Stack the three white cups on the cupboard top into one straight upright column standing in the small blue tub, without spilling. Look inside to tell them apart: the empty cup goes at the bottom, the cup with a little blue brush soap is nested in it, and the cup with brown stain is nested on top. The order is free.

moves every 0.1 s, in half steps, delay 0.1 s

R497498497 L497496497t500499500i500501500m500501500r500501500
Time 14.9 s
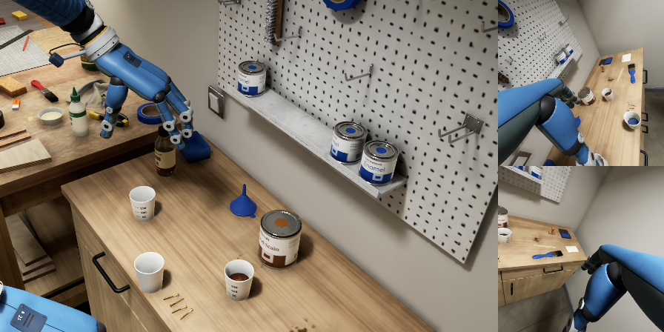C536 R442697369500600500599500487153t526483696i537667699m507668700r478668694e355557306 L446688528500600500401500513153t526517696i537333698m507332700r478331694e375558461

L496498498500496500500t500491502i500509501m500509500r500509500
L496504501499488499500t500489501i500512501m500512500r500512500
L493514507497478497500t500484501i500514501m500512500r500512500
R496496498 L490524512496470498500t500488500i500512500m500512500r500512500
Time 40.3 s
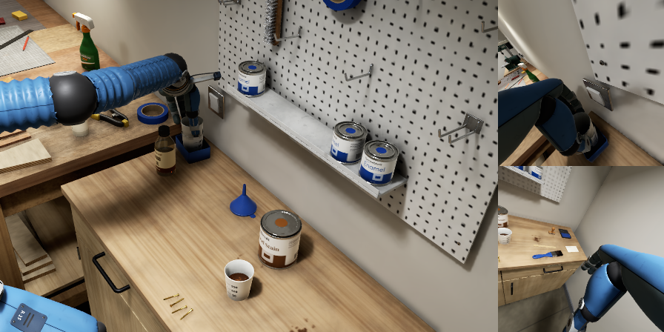C536 R442697369500600500599500487153t526483696i537667699m507668700r478668694e355557305 L467743628517598503522499402062t527470698i537381700m507383699r478388694e412646498

Lt500504500i500496500m500495500r500495500
Lt500507500i500493500m500492500r500487500
Lt500505500r500488500
L496494498
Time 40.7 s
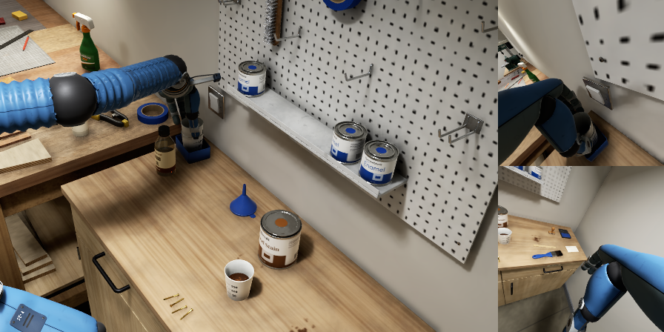C536 R442697369500600500599500487153t526483696i537667699m507668700r478668694e355557305 L467743628517598503522500402072t527475698i537376700m507376699r478380694e412647498

L496492498
L496480498t500507500i500493500m500493500r500492500
L497464497
L496434496i500494500e500488506
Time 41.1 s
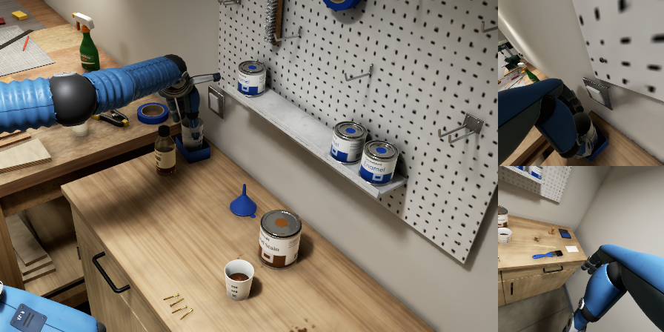C536 R442697369500600500599500487153t526483696i537667699m507668700r478668694e355557305 L467743628517598503522499402081t527479698i537372700m507371699r478370694e412646498

L496406493
L495384477
L493380457
L488396424
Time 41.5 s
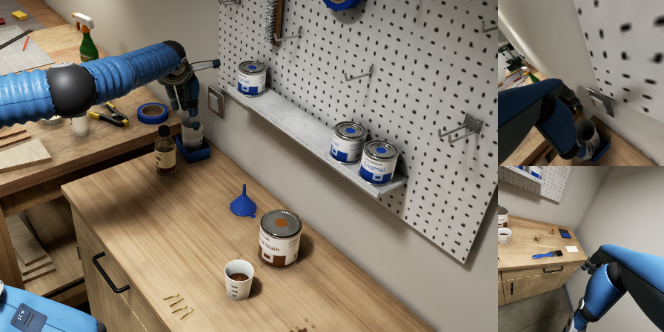C536 R442697369500600500599500487153t526483696i537667699m507668700r478668694e355557305 L466730628518598504522500402092t527484698i537366700m507366699r478365694e413638495

L485418397e517446406
L484450376e518464386
L486472366e515480380
L492492361e512494383
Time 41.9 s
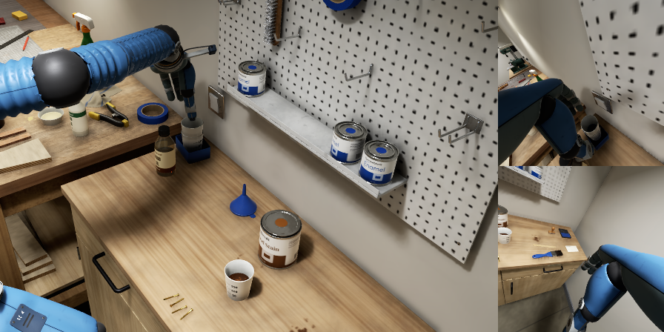C536 R442697368499600500599500487153t526483696i537667699m507668700r478668694e355557305 L465715613519598504522500402092t527484698i537366700m507366699r478365694e415624478

L499502360e508502384
L508512360496502504500e505514390
L518514362496504504500
L527516364496506504500
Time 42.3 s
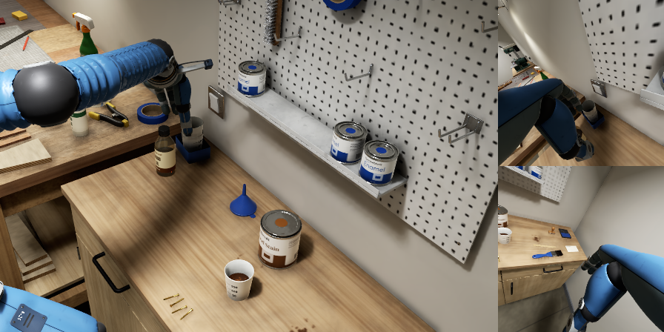C536 R442697369500600500599500487153t526483696i537667699m507668700r478668694e355557306 L464715590519598505522501402092t527484698i537366700m507366699r478365694e416620455

L533518364496506504500
L537520366496508504500e493536409
L541522367497508503500e490538412
L546522369497510503500e487540414
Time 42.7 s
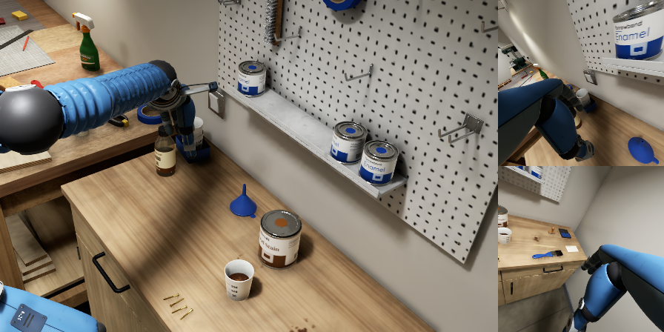C536 R442697368500600500599500487153t526483696i537667699m507668700r478668694e355557306 L469718567518598504519500402092t527484698i537366700m507366699r478365694e414622436

L548522369497510503500
L550524371497510503500
L551524372499510501500e482528435
L552526374497510500500e481514447
